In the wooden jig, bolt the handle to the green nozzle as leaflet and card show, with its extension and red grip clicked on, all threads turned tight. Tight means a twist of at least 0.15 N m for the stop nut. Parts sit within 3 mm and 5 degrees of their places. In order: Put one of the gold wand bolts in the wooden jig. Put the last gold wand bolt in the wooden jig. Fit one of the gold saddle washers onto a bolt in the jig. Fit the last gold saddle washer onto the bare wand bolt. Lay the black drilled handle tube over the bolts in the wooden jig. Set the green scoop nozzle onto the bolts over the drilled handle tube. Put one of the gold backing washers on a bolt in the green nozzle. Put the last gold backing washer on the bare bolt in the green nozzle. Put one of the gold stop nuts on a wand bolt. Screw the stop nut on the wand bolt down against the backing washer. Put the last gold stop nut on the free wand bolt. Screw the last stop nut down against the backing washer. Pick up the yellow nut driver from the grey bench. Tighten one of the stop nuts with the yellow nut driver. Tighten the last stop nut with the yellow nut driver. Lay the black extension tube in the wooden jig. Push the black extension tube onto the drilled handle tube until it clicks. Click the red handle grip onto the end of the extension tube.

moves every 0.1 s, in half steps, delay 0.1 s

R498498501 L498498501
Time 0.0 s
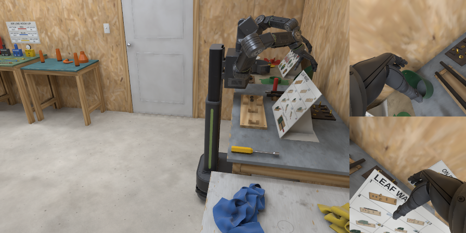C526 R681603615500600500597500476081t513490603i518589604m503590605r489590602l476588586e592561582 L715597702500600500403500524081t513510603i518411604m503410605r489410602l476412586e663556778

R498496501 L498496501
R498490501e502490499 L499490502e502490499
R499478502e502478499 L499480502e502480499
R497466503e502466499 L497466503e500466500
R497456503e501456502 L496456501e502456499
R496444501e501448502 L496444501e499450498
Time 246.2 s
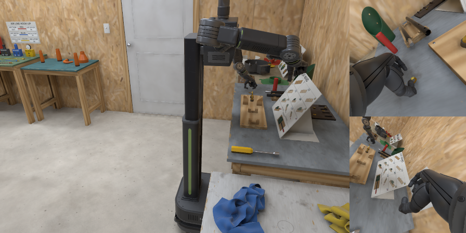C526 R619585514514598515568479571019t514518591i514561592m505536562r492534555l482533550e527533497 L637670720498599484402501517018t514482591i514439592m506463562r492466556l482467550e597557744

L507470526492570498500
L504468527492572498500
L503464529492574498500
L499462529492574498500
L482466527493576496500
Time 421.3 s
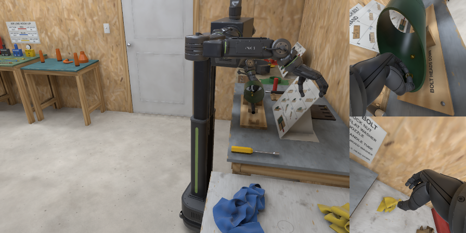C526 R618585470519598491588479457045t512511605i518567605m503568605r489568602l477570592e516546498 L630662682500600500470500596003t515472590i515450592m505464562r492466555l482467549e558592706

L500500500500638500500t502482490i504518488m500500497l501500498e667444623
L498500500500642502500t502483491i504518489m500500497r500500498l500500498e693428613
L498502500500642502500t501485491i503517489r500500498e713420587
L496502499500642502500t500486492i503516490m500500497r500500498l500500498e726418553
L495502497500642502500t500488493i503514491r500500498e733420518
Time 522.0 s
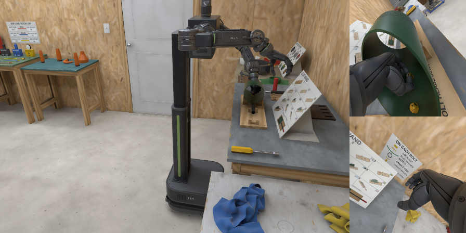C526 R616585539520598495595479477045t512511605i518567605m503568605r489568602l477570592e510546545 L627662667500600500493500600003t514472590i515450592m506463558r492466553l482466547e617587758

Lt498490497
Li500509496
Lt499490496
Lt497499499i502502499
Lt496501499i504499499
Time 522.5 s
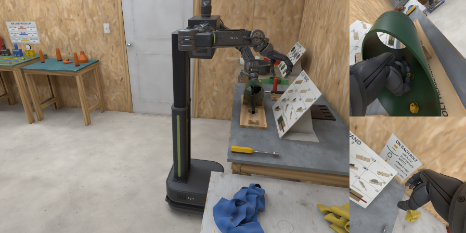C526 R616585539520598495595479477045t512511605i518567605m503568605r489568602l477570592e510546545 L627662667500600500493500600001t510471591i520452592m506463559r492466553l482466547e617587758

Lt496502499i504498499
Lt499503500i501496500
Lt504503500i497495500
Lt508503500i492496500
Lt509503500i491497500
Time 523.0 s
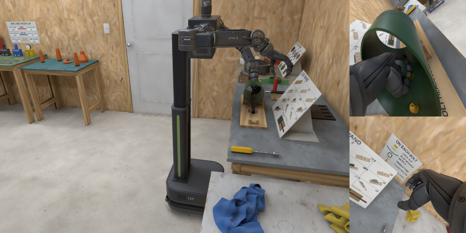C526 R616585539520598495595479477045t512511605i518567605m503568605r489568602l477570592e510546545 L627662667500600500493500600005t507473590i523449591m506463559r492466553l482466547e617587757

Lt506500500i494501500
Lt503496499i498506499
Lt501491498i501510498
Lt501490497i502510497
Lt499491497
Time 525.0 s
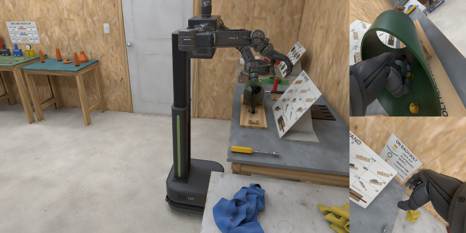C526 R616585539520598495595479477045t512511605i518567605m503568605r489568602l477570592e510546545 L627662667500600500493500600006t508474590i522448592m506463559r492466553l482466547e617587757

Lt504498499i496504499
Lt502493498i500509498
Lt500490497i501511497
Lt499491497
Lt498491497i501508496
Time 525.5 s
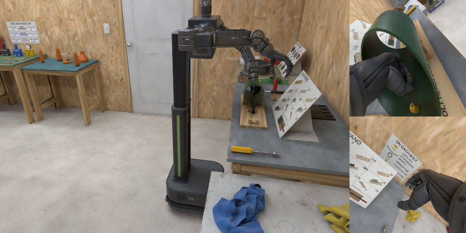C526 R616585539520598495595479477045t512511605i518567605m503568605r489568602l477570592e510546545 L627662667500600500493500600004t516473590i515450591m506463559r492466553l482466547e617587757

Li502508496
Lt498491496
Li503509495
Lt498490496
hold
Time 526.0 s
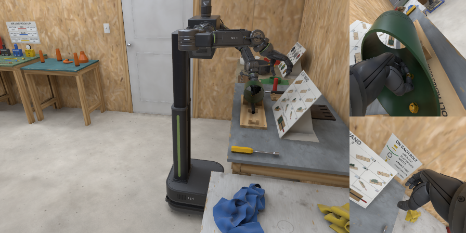C526 R616585539520598495595479477045t512511605i518567605m503568605r489568602l477570592e510546545 L627662667500600500493500600003t512472590i517450592m506463559r492466553l482466547e617587758

Lt501490497i500509496
Lt501490497
Lt497499500i502501500
Lt496502500i503498500
Lt496503500i502497500
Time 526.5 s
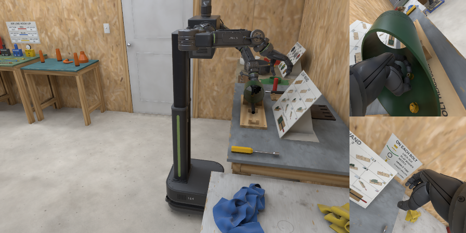C526 R616585539520598495595479477045t512511605i518567605m503568605r489568602l477570592e510546545 L627662667500600500493500600000t508470590i523453592m506463559r492466553l482466547e617587758

Lt500504500i500496500
Lt505503500i495495500
Lt509503500i492496500
Lt509502500i492497500
Lt506499499i495502499
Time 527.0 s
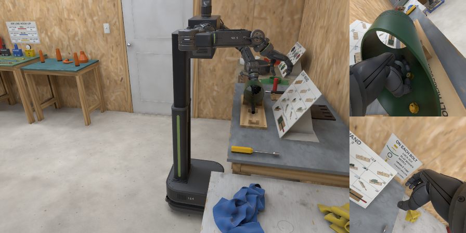C526 R616585539520598495595479477045t512511605i518567605m503568605r489568602l477570592e510546545 L627662667500600500493500600007t510474590i520447592m506463559r492466553l482466547e617587757

Lt503495498i499507498
Lt501491497i501511497
Lt499491498i502510497
hold
Lt498491497
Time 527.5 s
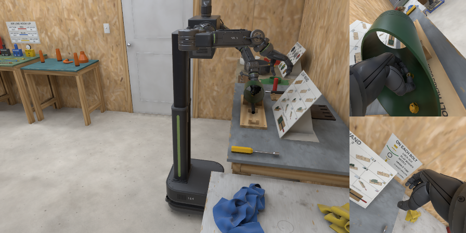C526 R616585539520598495595479477045t512511605i518567605m503568605r489568602l477570592e510546545 L627662667500600500493500600004t516473590i515450591m506463559r492466553l482466547e617587758

hold
Lt499490496
Li502508496
Lt499490496
Lt500490496i502509496
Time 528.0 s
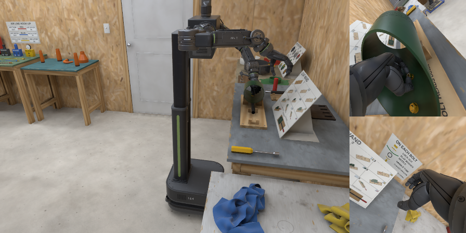C526 R616585539520598495595479477045t512511605i518567605m503568605r489568602l477570592e510546545 L627662667500600500493500600002t512472590i517451592m506463559r492466553l482466547e617587758

hold
Lt497498500i502502500
Lt496501500i502499500
Lt496502500i503497500
Lt498503500i501496500
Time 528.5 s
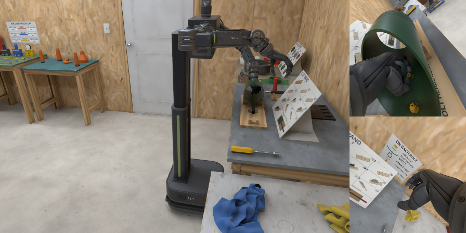C526 R616585539520598495595479477045t512511605i518567605m503568605r489568602l477570592e510546545 L627662667500600500493500600000t507470590i523453592m506463559r492466553l482466547e617587758

L498500502t503503500i497495500
Lt508503500i493496500
Lt510503500i491497500
Lt507501499i494500499
Lt504497499i498504499
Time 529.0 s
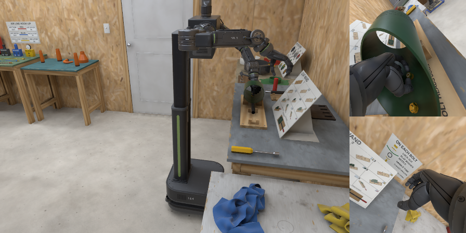C526 R616585539520598495595479477045t512511605i518567605m503568605r489568602l477570592e510546545 L627662667500600500493500600007t512474590i518447592m506463559r492466553l482466547e617587757

Lt501492498i501509497
Lt500490497i501510497
Lt499491497i501509497
Lt498491497
hold
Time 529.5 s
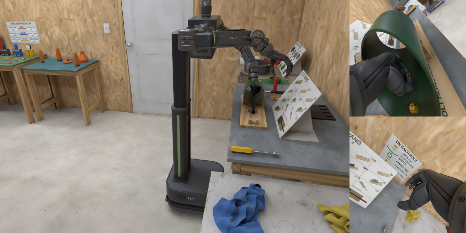C526 R616585539520598495595479477045t512511605i518567605m503568605r489568602l477570592e510546545 L627662667500600500493500600004t515473590i515450592m506463559r492466553l482466547e617587757

Lt498491496i502509495
Lt499490496i503509496
Lt498490496
Lt499489496
Li500509496
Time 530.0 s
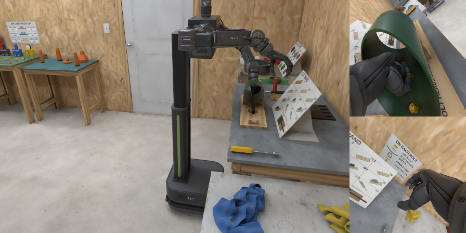C526 R616585539520598495595479477045t512511605i518567605m503568605r489568602l477570592e510546545 L627662667500600500493500600001t510471590i519452592m506463559r492466553l482466547e617587757

hold
Lt497500499i503501499
Lt496502499i504498499
Lt496503500i503497500
Lt501503500i500496500
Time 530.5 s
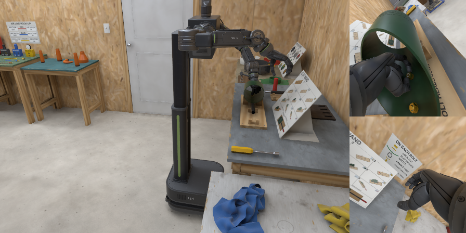C526 R616585539520598495595479477045t512511605i518567605m503568605r489568602l477570592e510546545 L627662667500600500493500600001t506471589i524452591m506463559r492466553l482466547e617587757

Lt506503500i495495500
Lt509503500i491496500
Lt508502500i492498500
Lt505499499i496503499
Lt502494499i499508498
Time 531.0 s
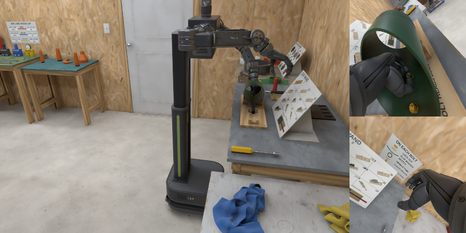C526 R616585539520598495595479477045t512511605i518567605m503568605r489568602l477570592e510546545 L627662667500600500493500600008t514475590i516446592m506463559r492466553l482466547e617587757

Lt501490498i501511497
Lt499491498
hold
Lt498491497i502508496
Lt498491496
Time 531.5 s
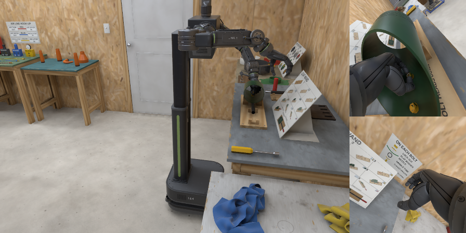C526 R616585539520598495595479477045t512511605i518567605m503568605r489568602l477570592e510546545 L627662667500600500493500600004t515473590i515450592m506463559r492466553l482466547e617587758

Li502509495
Lt498490496i502509495
hold
Lt499489496i502510496
hold
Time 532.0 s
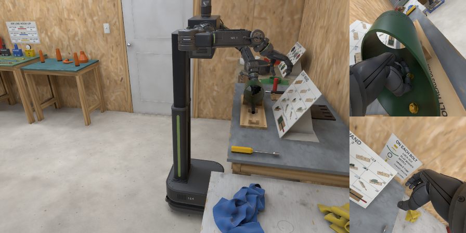C526 R616585539520598495595479477045t512511605i518567605m503568605r489568602l477570592e510546545 L627662667500600500493500600002t510471590i519451591m506463559r492466553l482466547e617587758

Lt498499500i503502500
Lt497501500i503498500
Lt496503500i503497500
Lt499503500i501496500
Lt504503500i497495500
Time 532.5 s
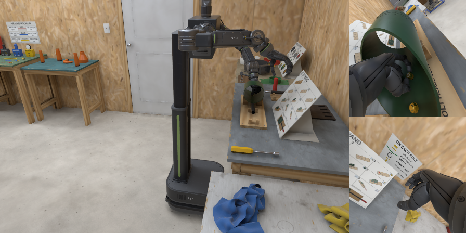C526 R616585539520598495595479477045t512511605i518567605m503568605r489568602l477570592e510546545 L627662667500600500493500600003t505472590i524451592m506463559r492466553l482466547e617587757

Lt508503500i492496500
Lt510503500i492497500
Lt507500499i494501499
Lt503496498i498506498
Lt501491497i501510497
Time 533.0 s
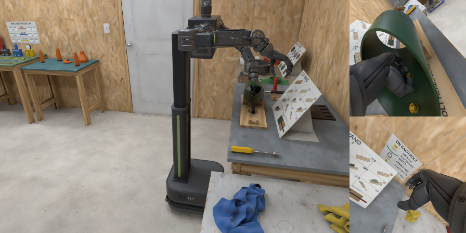C526 R616585539520598495595479477045t512511605i518567605m503568605r489568602l477570592e510546545 L627662667500600500493500600007t516475590i515447591m506463559r492466553l482466547e617587757

Lt500490497i501510497
Lt498491498i501508497
hold
Li502509496
Lt499491496
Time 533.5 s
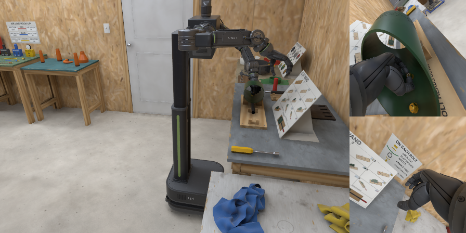C526 R616585539520598495595479477045t512511605i518567605m503568605r489568602l477570592e510546545 L627662667500600500493500600004t514473590i515450592m506463559r492466553l482466547e617587758

Lt499490496i503509496
Lt498489496
Li502509496
Li500509496
hold
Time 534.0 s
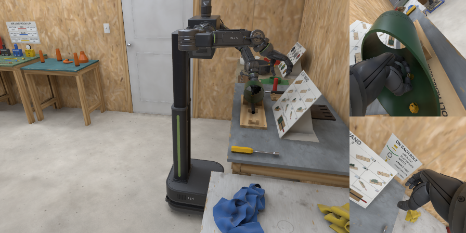C526 R616585539520598495595479477045t512511605i518567605m503568605r489568602l477570592e510546545 L627662667500600500493500600001t510471590i521452592m506463559r492466553l482466547e617587758

Lt497500500i502500500
Lt496502500i503497500
Lt497503500i502496500
Lt502504500i499495500
Lt507503500i494495500
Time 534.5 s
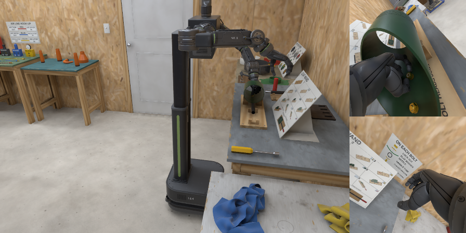C526 R616585539520598495595479477045t512511605i518567605m503568605r489568602l477570592e510546545 L627662667500600500493500600003t505472590i524450591m506463559r492466553l482466547e617587757

Lt509503500i491496500
Lt508501500i493499500
Lt504498499i496504499
Lt502493498i500509498
Lt500490497i501511497
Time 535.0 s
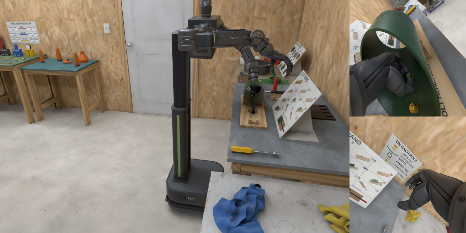C526 R616585539520598495595479477045t512511605i518567605m503568605r489568602l477570592e510546545 L627662667500600500493500600006t516474590i515448591m506463559r492466553l482466547e617587757

Lt499491497
Lt498491497
Li502508496
Lt498491496
L500502502t499490496i503509496
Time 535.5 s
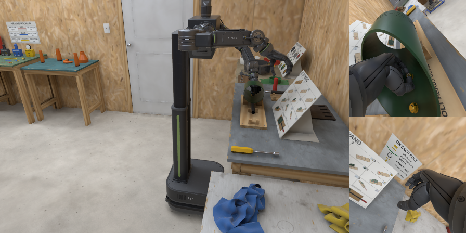C526 R616585539520598495595479477045t512511605i518567605m503568605r489568602l477570592e510546545 L627662667500600500493500600004t514473591i515450592m506463559r492466553l482466547e617587758

Lt498490496
Lt499490496
Lt500490497i500509496
hold
Lt497499500i502501500
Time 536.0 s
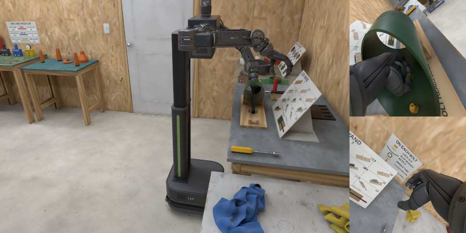C526 R616585539520598495595479477045t512511605i518567605m503568605r489568602l477570592e510546545 L627662667500600500493500600001t509471590i521453592m506463559r492466553l482466547e617587758

Lt496502499i503497499
hold
Lt500503500i500495500
Lt505503500i495495500
Lt509503500i492496500
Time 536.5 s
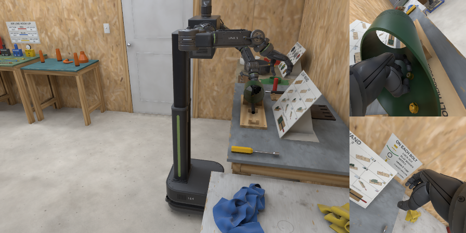C526 R616585539520598495595479477045t512511605i518567605m503568605r489568602l477570592e510546545 L627662667500600500493500600004t506472590i524449591m506463559r492466553l482466547e617587757

Lt509503500i492498500
Lt506500500i496502500
Lt503495499i499507499
Lt501490497i501510497
Lt498491497i501510497
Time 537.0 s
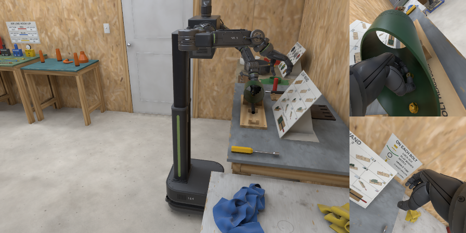C526 R616585539520598495595479477045t512511605i518567605m503568605r489568602l477570592e510546545 L627662667500600500493500600005t516473590i516450591m506463559r492466553l482466547e617587757

hold
hold
Lt499491496i502508496
Lt499490496
Lt499490496i503509496
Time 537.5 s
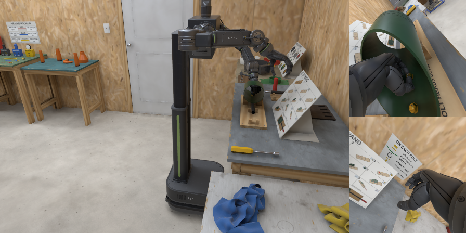C526 R616585539520598495595479477045t512511605i518567605m503568605r489568602l477570592e510546545 L627662667500600500493500600003t513473590i516451592m506463559r492466553l482466547e617587757

Lt499490496
hold
Lt500490497
Lt497498500i502501500
Lt496500500i504499500
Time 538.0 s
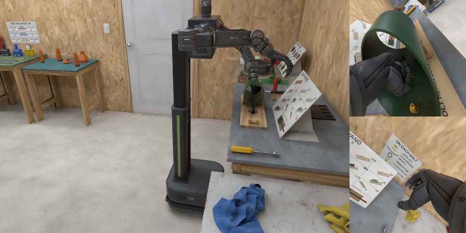C526 R616585539520598495595479477045t512511605i518567605m503568605r489568602l477570592e510546545 L627662667500600500493500600001t509471590i520452592m506463559r492466553l482466547e617587757

Lt495502499i504498499
Lt498503500i502497500
Lt503503500i498496500
Lt508503500i493496500
Lt510503500i491497500
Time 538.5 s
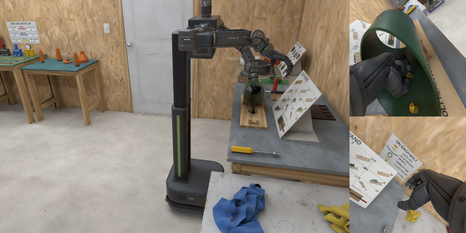C526 R616585539520598495595479477045t512511605i518567605m503568605r489568602l477570592e510546545 L627662667500600500493500600005t507473590i523449592m506463559r492466553l482466547e617587757

Lt507501499i493499499
Lt504497499i498504499
Lt501492498i500509498
Lt501490497i502511497
Lt498491498
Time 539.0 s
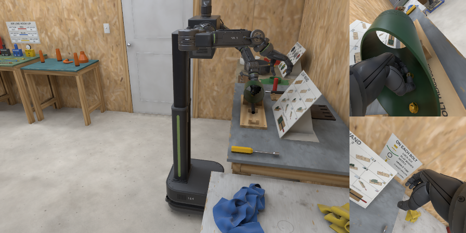C526 R616585539520598495595479477045t512511605i518567605m503568605r489568602l477570592e510546545 L627662667500600500493500600004t516473590i515450591m506463559r492466553l482466547e617587757

hold
hold
Lt499491496i502509495
Lt499490496
Lt499490496
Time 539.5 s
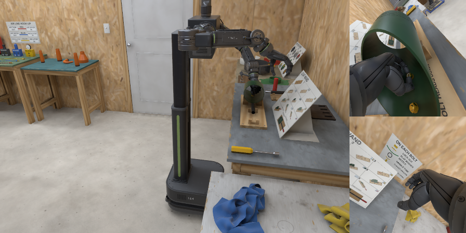C526 R616585539520598495595479477045t512511605i518567605m503568605r489568602l477570592e510546545 L627662667500600500493500600003t513472590i517450592m506463559r492466553l482466547e617587758

Lt499490496i500510495
hold
Lt501490497i500509496
Lt497499500i503501500
Lt496502500i505498500
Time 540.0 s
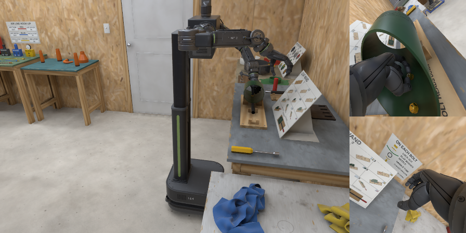C526 R616585539520598495595479477045t512511605i518567605m503568605r489568602l477570592e510546545 L627662667500600500493500600000t508471590i521453592m506463559r492466553l482466547e617587757

Li503497500
Lt501504500i500495500
Lt506503500i495495500
Lt509503500i491496500
Lt508501500i492499500
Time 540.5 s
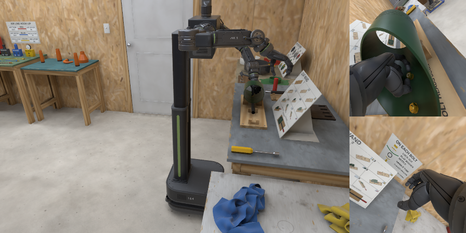C526 R616585539520598495595479477045t512511605i518567605m503568605r489568602l477570592e510546545 L627662667500600500493500600007t509474590i521447592m506463559r492466553l482466547e617587757

Lt505499499i496503499
Lt502494498i499508498
Lt501490497i501510497
Lt499491498i502509497
hold
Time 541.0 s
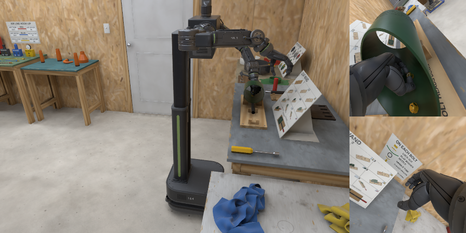C526 R616585539520598495595479477045t512511605i518567605m503568605r489568602l477570592e510546545 L627662667500600500493500600004t515473590i515450591m506463559r492466553l482466547e617587757

Lt498491497
hold
Li501509495
Lt499490496
Lt499490496i501510495
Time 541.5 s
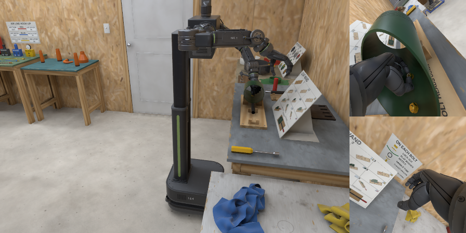C526 R616585539520598495595479477045t512511605i518567605m503568605r489568602l477570592e510546545 L627662667500600500493500600003t512472590i517450592m506463559r492466553l482466547e617587758

Lt499489496
hold
Lt498498500i503501500
Lt496501500i505499500
Lt496502500i505498500
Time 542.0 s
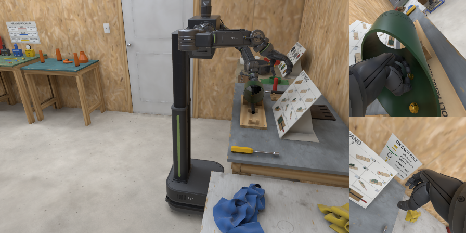C526 R616585539520598495595479477045t512511605i518567605m503568605r489568602l477570592e510546545 L627662667500600500493500600000t508470590i521452592m506463559r492466553l482466547e617587758

L498502502t499503500i502496500
Lt504503500i497496500
Lt508503500i492496500
Lt509503500i491497500
Lt506500499i494500499
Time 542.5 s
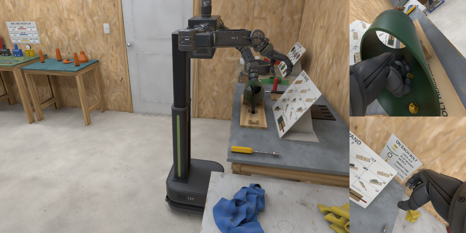C526 R616585539520598495595479477045t512511605i518567605m503568605r489568602l477570592e510546545 L627662667500600500493500600007t511474590i519447592m506463559r492466553l482466547e617587757

Lt503496498i498506498
Lt501491497i501510497
Lt501490497i502510497
Lt499492498
Lt499491497i502508496
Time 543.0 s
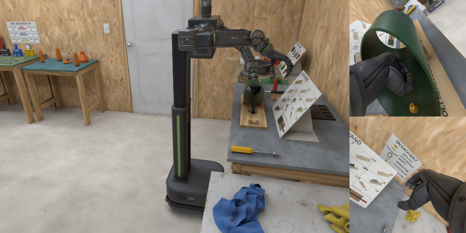C526 R616585539520598495595479477045t512511605i518567605m503568605r489568602l477570592e510546545 L627662667500600500493500600004t515473590i515450591m506463559r492466553l482466547e617587757

Lt498491497i502509496
hold
Lt498491496
Lt498490496i501510495
hold
